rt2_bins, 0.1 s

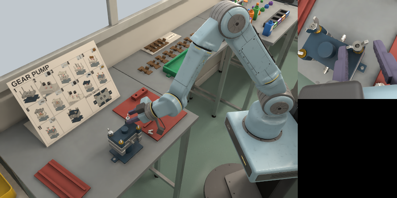R 631 3 139, 80 -17 -57, -22 -98 -1, 38. Base. Camera 641 688 884, -9 -73 -68, -99 12 0

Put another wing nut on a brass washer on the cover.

0 128 128 128 128 129 129 95 128 128 128
